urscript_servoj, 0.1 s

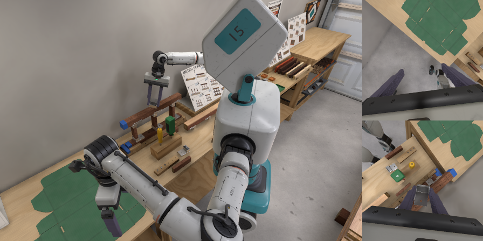R joints 93 45 -80 89 -84 87 121, 537 -191 295, 12 24 -96, 96 23 18, 43. L joints 4 110 13 105 114 -101 38, 346 455 383, 0 0 -100, 33 -94 0, 128. Torso joints 384. Base. Camera 63 718 1020, 25 -72 -64, -95 -32 -1
servoj([1.6185, 0.7824, -1.4007, 1.5617, -1.4583, 1.5154, 2.1091]) # right
rq_move(170) # right
servoj([0.0694, 1.9139, 0.2323, 1.8314, 1.9833, -1.7589, 0.6685]) # left
rq_move(0) # left
set_torso([0.384])
set_base([0.000, 0.000, 0.0000])

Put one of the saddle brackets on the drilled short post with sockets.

servoj([1.6317, 0.7327, -1.3977, 1.4602, -1.4162, 1.4226, 2.4007]) # right
rq_move(190) # right
servoj([0.0679, 1.9221, 0.2391, 1.8245, 1.9922, -1.7635, 0.6656]) # left
set_torso([0.380])
set_base([0.000, 0.000, 0.0002])
